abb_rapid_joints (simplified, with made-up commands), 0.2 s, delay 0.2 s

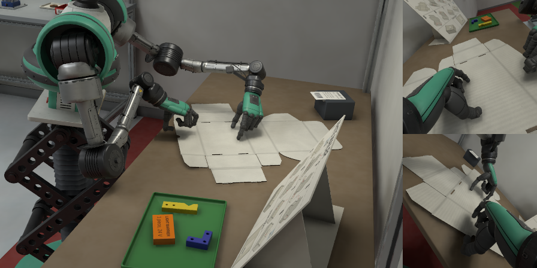R joints 17 17 -66 128 -24 -94 57, 328 44 18, 14 2 -99, 98 10 15, 30, tips 16 16 107, 16 78 108, 6 43 75, -10 40 66, -22 39 60. L joints 57 15 -39 58 79 -91 -51, 515 52 16, -36 -4 -93, -12 99 0, 48, tips 17 -4 124, 16 -90 125, 6 -44 71, -10 -41 63, -21 -40 57. Torso joints 241. Base. Camera 294 -1463 748, 6 90 -44, 100 -5 4
T_ROB_R: MoveAbsJ [17.4,16.6,-66.4,128.3,-23.9,-94.2,57.4], v10, fine, tool0;
T_ROB_R: g_MoveTo 29.9;
T_ROB_R: Set_thumb [15.8,15.8,107.0];
T_ROB_R: Set_index [15.9,78.0,107.5];
T_ROB_R: Set_middle [6.4,43.3,74.7];
T_ROB_R: Set_ring [-10.1,40.2,65.9];
T_ROB_R: Set_little [-21.7,39.1,59.7];
T_ROB_L: MoveAbsJ [56.7,14.7,-39.3,58.3,79.5,-91.0,-50.9], v10, fine, tool0;
T_ROB_L: g_MoveTo 47.8;
T_ROB_L: Set_thumb [16.7,-4.1,123.5];
T_ROB_L: Set_index [16.1,-90.2,125.0];
T_ROB_L: Set_middle [6.2,-43.6,71.2];
T_ROB_L: Set_ring [-9.5,-40.9,63.4];
T_ROB_L: Set_little [-21.4,-39.6,57.0];
Set_torso [240.7];
Set_base [0.0,0.0,0.0];

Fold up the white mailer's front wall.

T_ROB_R: MoveAbsJ [17.2,16.8,-66.3,127.3,-23.8,-93.0,57.9], v30, fine, tool0;
T_ROB_R: g_MoveTo 29.6;
T_ROB_R: Set_thumb [15.7,16.5,107.1];
T_ROB_R: Set_index [15.5,78.1,107.5];
T_ROB_R: Set_middle [6.4,43.3,74.8];
T_ROB_R: Set_ring [-10.2,40.8,66.0];
T_ROB_R: Set_little [-21.5,39.2,59.8];
T_ROB_L: MoveAbsJ [56.2,14.2,-40.2,56.7,78.5,-90.5,-51.6], v60, fine, tool0;
T_ROB_L: g_MoveTo 44.1;
T_ROB_L: Set_thumb [14.7,-6.4,123.8];
T_ROB_L: Set_index [15.0,-88.2,126.0];
T_ROB_L: Set_middle [6.1,-43.6,70.6];
T_ROB_L: Set_ring [-9.5,-40.9,62.8];
T_ROB_L: Set_little [-21.2,-40.1,56.4];
Set_torso [239.8];
